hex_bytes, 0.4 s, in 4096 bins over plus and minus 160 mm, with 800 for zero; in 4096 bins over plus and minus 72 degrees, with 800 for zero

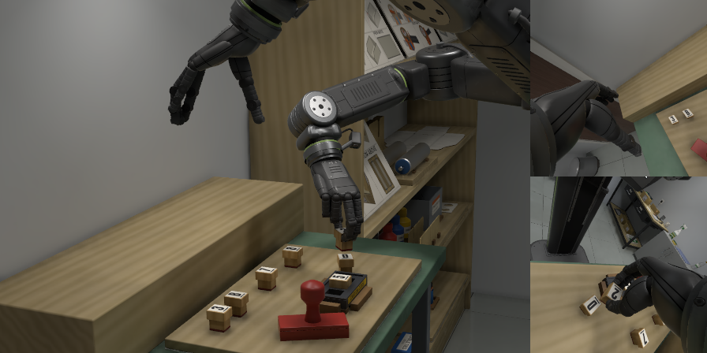R 119 405 1249, 0 100 0, 35 0 -94, 24, tips 12 20 104, 19 56 105, 5 56 105, -8 35 48, -18 33 44. L -61 167 999, 0 100 0, 97 0 -25, 81, tips 13 10 103, 18 -89 104, 3 -90 105, -11 -90 102, -24 -88 86. Base. Camera 506, -1 24 97, 100 3 0

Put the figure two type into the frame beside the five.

6E99B28408078044A9E198008008008008008008008008008008008008008008007F6801800800800800000800800800800800800800800800800800800800800800800800800
